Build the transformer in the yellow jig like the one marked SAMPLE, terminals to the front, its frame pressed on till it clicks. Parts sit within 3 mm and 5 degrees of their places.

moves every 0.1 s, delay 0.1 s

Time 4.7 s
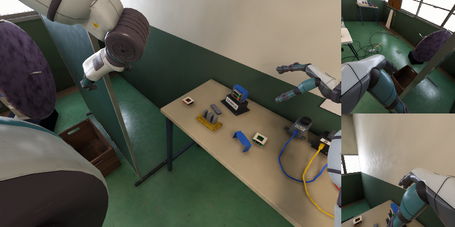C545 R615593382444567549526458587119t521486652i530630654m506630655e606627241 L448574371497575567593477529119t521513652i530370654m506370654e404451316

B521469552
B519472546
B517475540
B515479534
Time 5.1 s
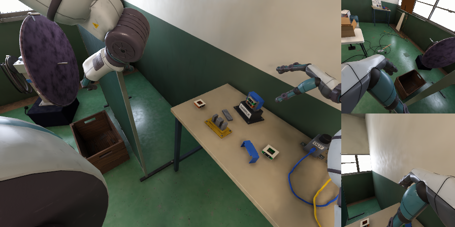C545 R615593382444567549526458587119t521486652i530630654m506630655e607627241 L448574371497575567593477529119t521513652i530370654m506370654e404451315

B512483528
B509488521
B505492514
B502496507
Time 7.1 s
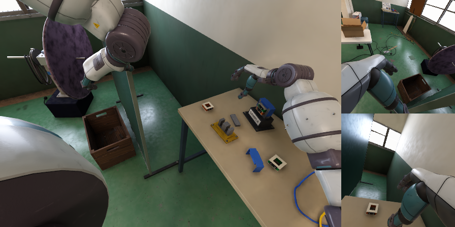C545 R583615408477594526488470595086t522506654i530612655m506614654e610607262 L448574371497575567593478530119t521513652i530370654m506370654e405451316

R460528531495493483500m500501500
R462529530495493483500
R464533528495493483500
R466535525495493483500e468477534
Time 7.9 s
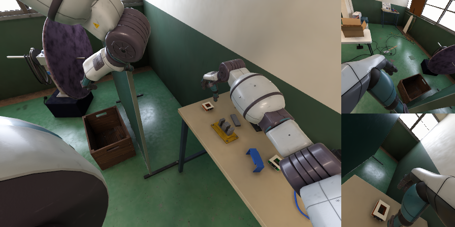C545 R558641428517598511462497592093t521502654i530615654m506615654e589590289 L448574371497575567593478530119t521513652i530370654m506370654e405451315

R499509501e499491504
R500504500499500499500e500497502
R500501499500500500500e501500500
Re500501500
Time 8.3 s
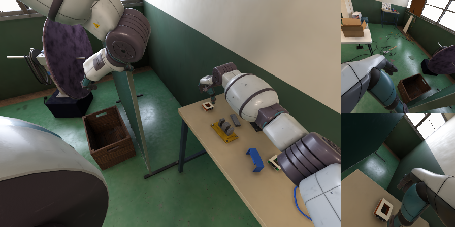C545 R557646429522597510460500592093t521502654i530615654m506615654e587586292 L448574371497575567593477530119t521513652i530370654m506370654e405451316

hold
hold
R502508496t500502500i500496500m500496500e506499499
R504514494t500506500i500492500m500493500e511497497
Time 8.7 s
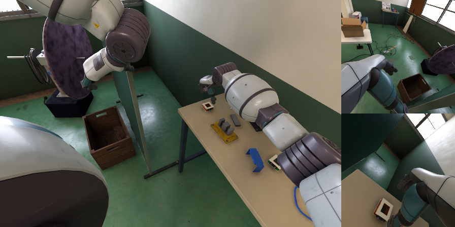C545 R557646429522597510460500592093t521502654i530615654m506615654e587586292 L449574371497575566593477530119t521513652i530370654m506370654e405451316

R505523493t500509500i500490500m500490500e510498497
R503527494t500511500i500489500m500489500e506499498
R502529495t500510500i500489500m500489500e502498500
R501528497t500510500i500489500m500489500e499499501
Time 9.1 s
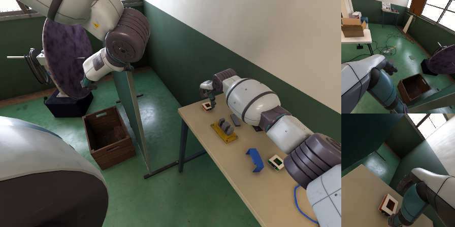C545 R558654426522597510460500592075t522510654i530605654m506605654e590585291 L448574371497575566593478530119t521513652i530370654m506370654e404451316

R499521499t500509500i500489500m500489500e496501502
R499514499t500509500i500495500m500495500
Rt500498500i501500500m500499500
R501503499t501511499i500493499m500497499
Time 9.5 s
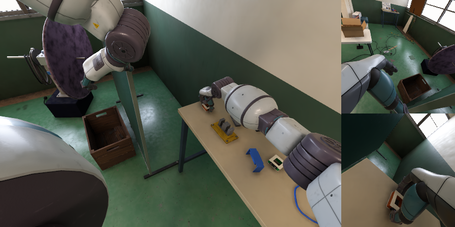C545 R558663426522597510460500592055t521518654i530594655m506594655e590585291 L448574371497575566593477530119t521513652i530370654m506370654e405451315

Rt502525495i500483497m500491498
Rt503537491i499476494m500487496
Rt503535491
Rt503537490i499473493m501484496
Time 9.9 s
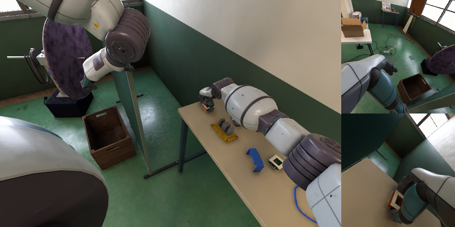C545 R558663426522597510460500592052t522521653i530593654m506593654e590585291 L448574371497575566593477530119t521513652i530370654m506370654e405451316

hold
R500496500499501500500i500474494
R500488500499503500500m500485496
R500477500500509500500
R501468498500517500500
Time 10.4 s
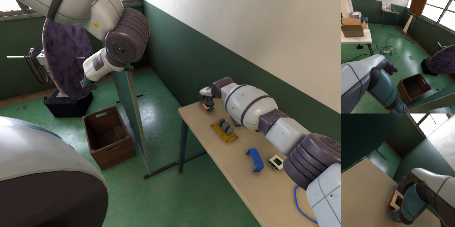C545 R558662425522597509461500592051t522520653i530592654m506592654e590585291 L448574371497575566593478530119t521513652i530370654m506370654e404451315

R501464493500523500500
R503462488500527499500
R506465481500530499500e513486498
R509470474500531499500
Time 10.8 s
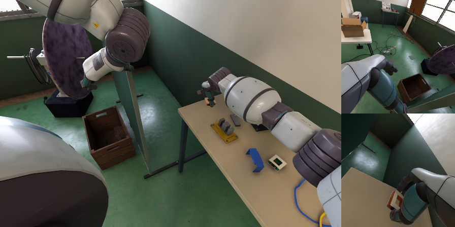C545 R559649423524597503489500599051t522520653i530592654m506592654e594580291 L448574371497575567593477529119t521513652i530370654m506370654e404451315

R513477467499531499500
R513485462499530500500
R514492460499530500500e511503492
R514497460499530499500e508505493
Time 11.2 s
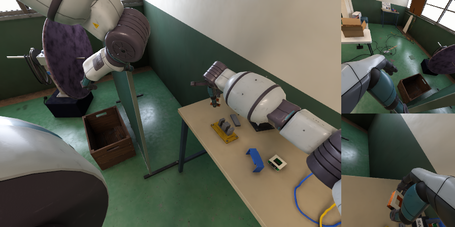C545 R564639410523597494530499595051t522520653i530592654m505592654e601578288 L448574371497575566593477529119t521513652i530370654m506370654e404451315

R515500460498531499500e504507494
R514502459498531499500e502511494
R513503462498529499500e501511494
R512506467498525499500e500511495
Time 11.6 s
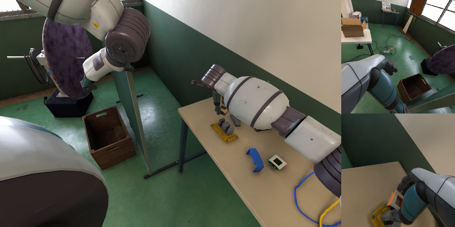C545 R569638394518597485567499575051t522520653i530592654m505592654e604582284 L448574371497575566593477529119t521513652i530370654m506370654e404451315

R510508474498521499500t502537491m501486496
R507509480498516499500
R504509487498512500500
R502508494499508500500
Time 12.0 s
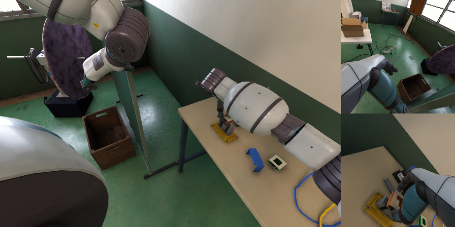C545 R573641383513597480586499552051t522520653i530592654m506592654e604587282 L448574371497575566593477529119t521513652i530370654m506370654e404451315

R500505498499505499500t502536491i499476494
hold
hold
hold
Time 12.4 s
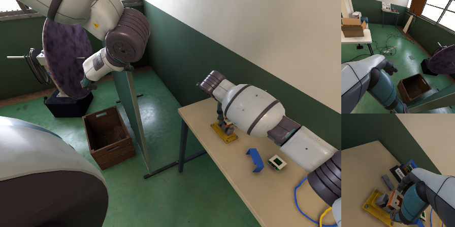C545 R574643381512597478590499544051t522520653i530592654m506592654e602588282 L448574371497575566593477530119t521513652i530370654m506370654e404451315

R500500499
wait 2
R500501500
R500503500
R499505499500499500500
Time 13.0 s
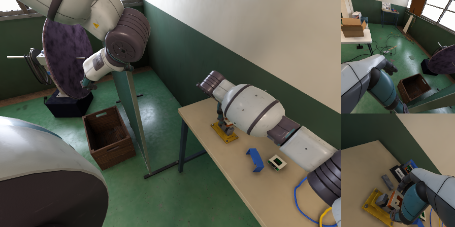C545 R574644381512597478590499544051t522520653i530592654m506592654e603588282 L448574371497575566593477530119t521513652i530370654m506370654e404451315

R499506499
R499506499
R500505500
R500505500
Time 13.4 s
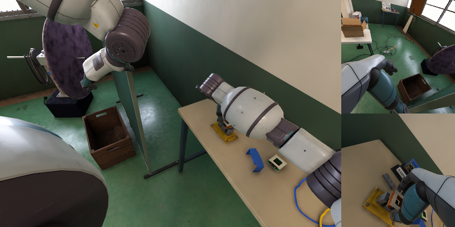C545 R573646380512597478589499545051t522520653i530592654m506592654e602590281 L448574371497575566593477530119t521513652i530370654m506370654e404451315

R500505501
R500506500
R500505500
R500506499
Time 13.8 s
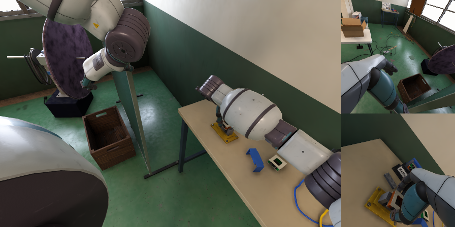C545 R573648380512597478589499545051t522520653i530592654m506592654e602591281 L448574371497575566593477530119t521513652i530370654m506370654e404451315

R500505500
R500506500
R500505500
R499506500e500500500
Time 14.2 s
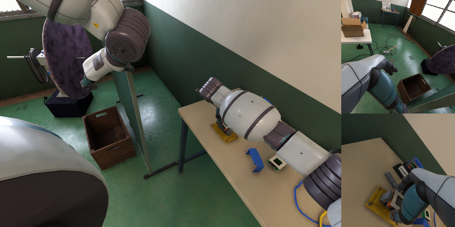C545 R573651380512597478589499545051t522520653i530592654m506592654e601592281 L448574371497575566593477530119t521513652i530370654m506370654e404451315

R499505500e500499501
R500505500
R500506500
R500506500
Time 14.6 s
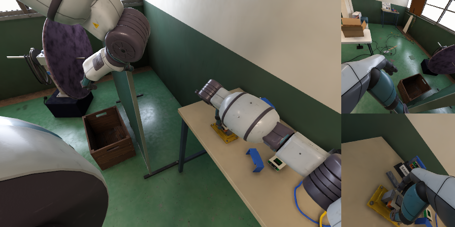C545 R573653380512597478589499545051t522520653i530592654m506592654e601592281 L448574371497575566593477530119t521513652i530370654m506370654e404451315

R500505500
R500505500
R500505500
R500505500
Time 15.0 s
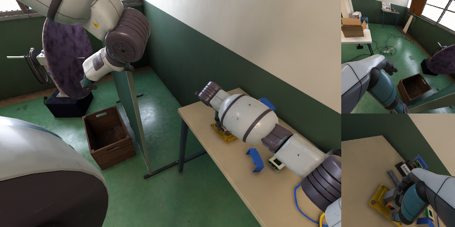C545 R573656380512597478589499545051t522520653i530592654m506592654e600593280 L448574371497575566593477530119t521513652i530370654m506370654e404451315

R500503500
R500502500
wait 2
R500501500t501518497i500488498m500493498
R500502500t500499500i500499500m500499500
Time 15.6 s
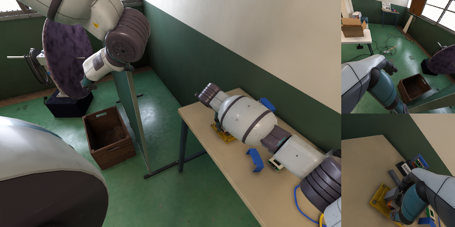C545 R573657380512597478589499545052t521520653i530592654m506592654e600594280 L448574371497575566593477530119t521513652i530370654m506370654e404451315

Ri500501500m500501500
hold
Rt500501500i500501500m500501500
Rt501500500i500501500m500501500
Rt500496500i500505500m500505500
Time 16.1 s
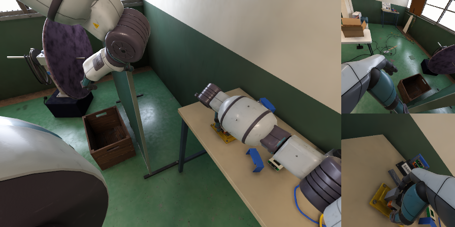C545 R573658380512597478589499545056t521518653i530594654m506594655e600594280 L448574371497575566593478530119t521513652i530370654m506370654e404451315

R499499500t500493500i500509500m500509500
R500497500t500491500i500512500m500511500
R500490500t500492500i500511500m500511500
R500482500t500492500i500510500m500510500
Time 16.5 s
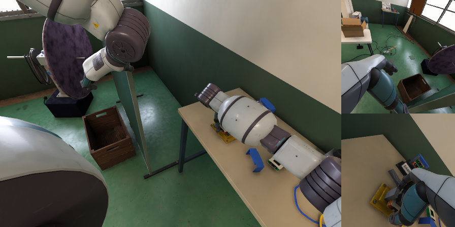C545 R573657380512597478589499545070t521512653i530602655m506602655e600594280 L448574371497575566593477530119t521513652i530370654m506370654e404451315

R505475495501500501500i500505500m500506500
R515472484503500502500t500497500e528491484
R528477473506499503500e543495469
R536486464508499504500e551502454
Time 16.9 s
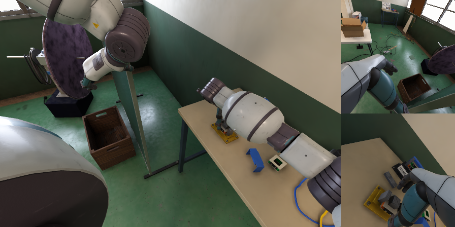C545 R576649378511597480589499545087t521504653i530611655m506611655e606592278 L448574371497575566593477530119t521513652i530370654m506370654e405451315

R541497457508499506500e552508444
R543500455508499506500e550508438
R543499457509498506500e546504434
R542500457509498506500e542503432
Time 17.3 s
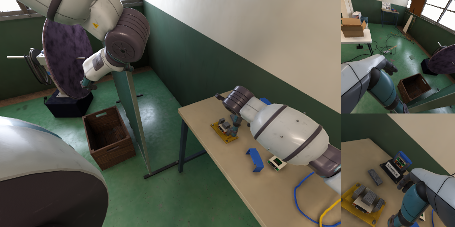C545 R590645363505600492588499547087t521504653i530611655m506611655e625593258 L448574371497575566593477529119t521513652i530370654m506370654e404451315

R542501457509499506500e538501430
R542502457508499506500e533499429
R543503457509499506500e529495427
R543506457509499506500e525492425
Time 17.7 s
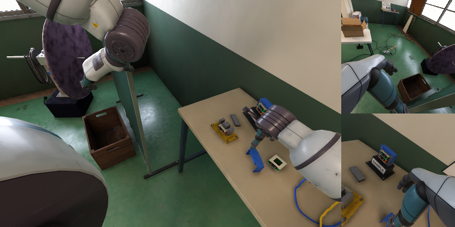C545 R606645347498600505587500549087t521504653i530611655m506611655e641594230 L448574371497575566593477529119t521513652i530370654m506370654e404451315

R538512460508499505500e519493429
R532515467508499505500e512494440
R523518477506499504500
R513519486504499503500
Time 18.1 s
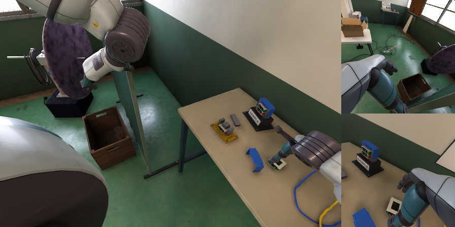C545 R621648332491598517586499551087t521504653i530611655m506611655e649591203 L448574371497575567593477529119t521513652i530370654m506370654e404451316

R506513495503499502500
hold
hold
hold
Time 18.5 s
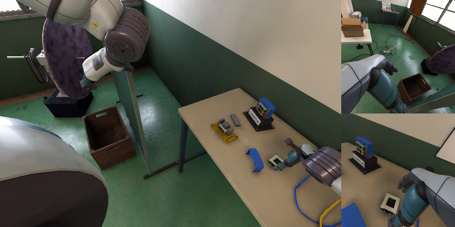C545 R625654328487597521586500552087t521504653i530611655m506611655e649591195 L448574371497575566593477529119t521513652i530370654m506370654e404451315

hold
R499507503t500502500i500498500m500498500
R497514506t500505500i500495500m500495500
R495520509t500509500i500492500m500491500
R494519511t500511500i500490500m500490500
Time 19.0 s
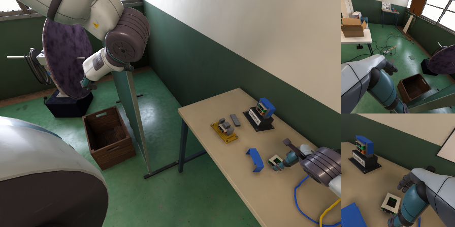C545 R624656329487597521586500552083t521506653i530609655m506610655e648593196 L448574371497575567593477530119t521513652i530370654m506370654e404451316

R495516509t500511500i500489500m500489500
R497510505t500510500i500489500m500489500
R499505502t500509500i500488500m500488500
Rt500509500i500495500m500495500
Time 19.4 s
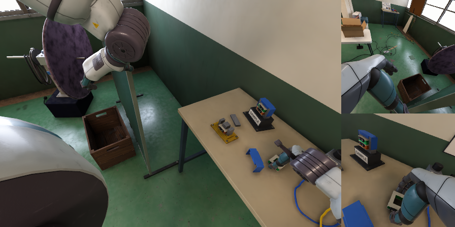C545 R623662333487597521586500552058t521518653i530597655m506597655e646597199 L448574371497575566593478530119t521513652i530370654m506370654e404451315

Rt501504499m500498499
Rt501519497i500489498m500495498
Rt503532493i500479495m500489497
Rt503536491i500476494m500487497
Rt503537491i500474494m500485497
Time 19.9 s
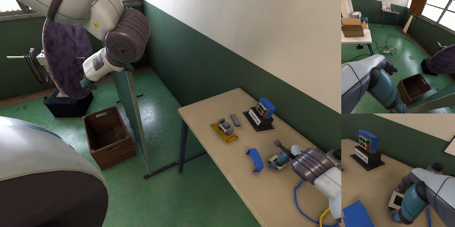C545 R623663333488597521586500552052t521521653i530593655m506594654e646597199 L448574371497575566593477530119t521513652i530370654m506370654e405451315

R499496499e502495502
R499485499
R497470503500501500500t504538490
R492456509500502500500
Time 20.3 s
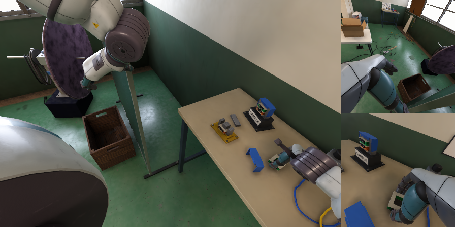C545 R622659333488597521586500552051t521520653i530592655m506593655e646595199 L448574371497575566593477530119t521513652i530370654m506370654e404451315

R483453517e502490525
R474458525499502500500e498494537
R467470532e492500547
R462480537499502500500e486506552
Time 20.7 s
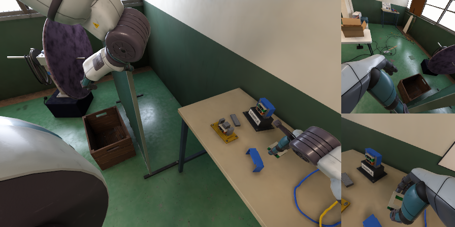C545 R615642340488597521587500549051t521521653i530592655m506593655e647592208 L448574371497575567593478530119t521513652i530370654m506370654e405451316

R460489538e481508553
R459494539500502500500t503537491e477509553
R458498538e475509552
R459499539500502500500e472509551
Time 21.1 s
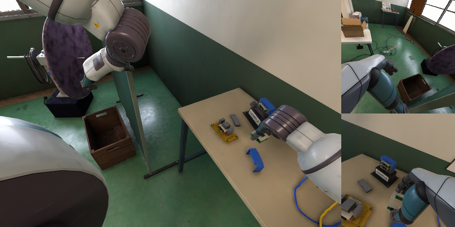C545 R599639355488597521588500547051t521521653i530592655m506593655e640595229 L448574371497575567593478530119t521513652i530370654m506370654e405451315

R459500539t503536491i499477494m501487496e470507549
R459502539500502500500e468506547
R462505536e468505542
R466508531501502500500e471506535
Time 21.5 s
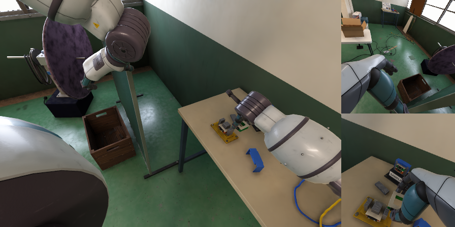C545 R583639371489597521589501545051t521521653i530592655m506593655e629598248 L448574371497575567593478530119t521513652i530370654m506370654e405451315

R476508524e477504525
R484511514
R493509506
R498505501
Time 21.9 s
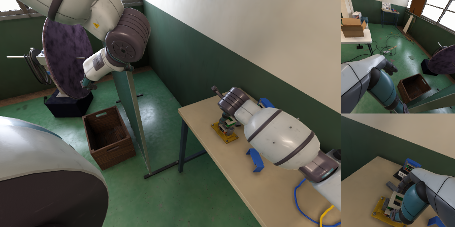C545 R574643380489597521590501544051t521521653i530592655m506593655e619600259 L448574371497575567593477530119t521513652i530370654m506370654e405451315

R500501500
hold
hold
hold
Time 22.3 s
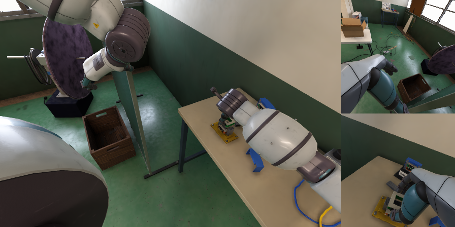C545 R574644380489597522590500544051t521521653i530592655m506593655e618601260 L448574371497575567593477530119t521513652i530370654m506370654e404451316

R500501500
R500504499500499499500
R500506499
R500506499
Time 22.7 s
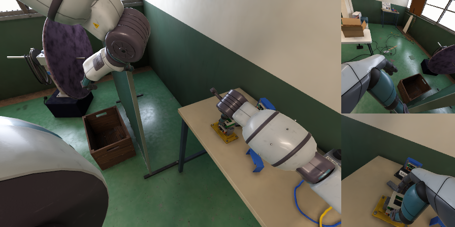C545 R574645380490597522590500544051t521520653i530592655m506593655e618601260 L448574371497575566593477530119t521513652i530370654m506370654e404451315

R500505500
R500505500
R500505500
R500506500
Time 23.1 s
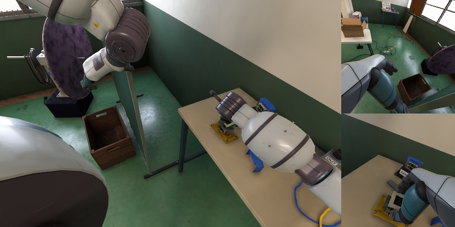C545 R574647380490597522590500544051t521520653i530592655m506593655e618602259 L448574371497575566593477530119t521513652i530370654m506370654e405451315

R500506500
R500506500
R500505500
R500505500
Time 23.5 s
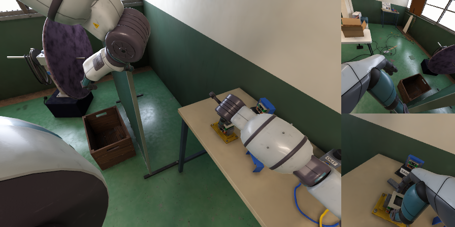C545 R574650380490597521590500544051t521520653i530592655m506593655e617603259 L448574371497575566593477530119t521513652i530370654m506370654e404451315

R500503500
R500502500
hold
hold
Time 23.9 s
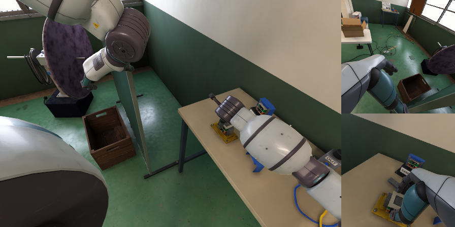C545 R574651380490597522590500544051t521520653i530592655m506593655e617604258 L448574371497575566593477530119t521513652i530370654m506370654e404451315

hold
R500501500t503528494i500482496m500490497
Rt501510499i500494499m500497499
Rt500499500i500501500m500501500
hold
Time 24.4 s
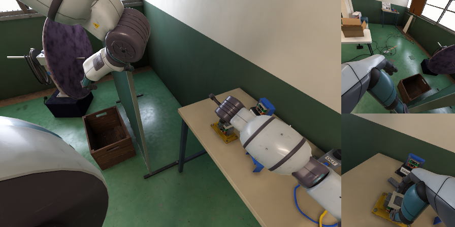C545 R574652380490597522590500544053t522520653i530593655m506593654e617604258 L448574371497575566593477530119t521513652i530370654m506370654e405451316

Rt500499500i500501500m500501500
hold
Rt500498500i500502500m500503500
Rt500494500i500506500m500507500
R499499499t500493500i500510500m500508500
R500493500t500497500i500506500m500505500e503494502
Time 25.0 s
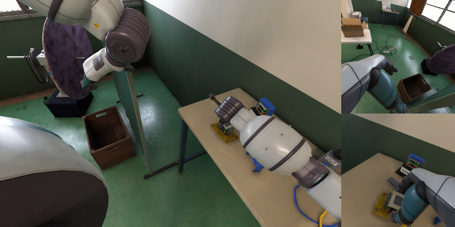C545 R574652380490597522590500544060t522516653i530596655m506597655e617604258 L448574371497575566593477530119t521513652i530370654m506370654e405451316

R501483500i500502500e504490505
R510479508497504499500t500502500e500486513
R524485518493510498500e490485524
R536494528490515497500e482482534
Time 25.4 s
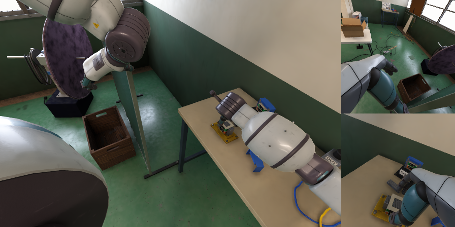C545 R575647380491597521590500543069t522513653i530602655m506602655e618601260 L448574371497575567593477530119t521513652i530370654m506370654e404451316

R541500532489517497500e477480537
R536509528489516497500e473483536
R529517522491514497500
R518520514493511497500
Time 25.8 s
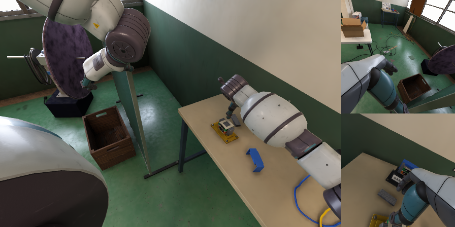C545 R590646391496600508597502523068t522514653i530602655m506602655e609594273 L448574371497575566593478530119t521513652i530370654m506370654e405451315

R509520507495508497500
R503512503497505498500
R501507500
hold
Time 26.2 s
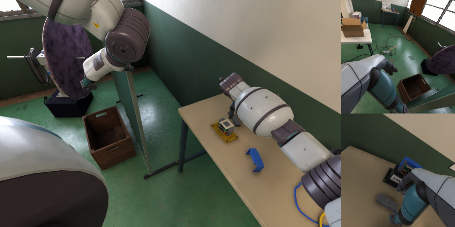C545 R595654394499600500599501511068t522514653i530602655m506602655e600593281 L448574371497575567593478530119t521513652i530370654m506370654e405451315

hold
hold
R500504503t500501500i500498500m500498500
R500509506501500499500t500505500i500495500m500495500
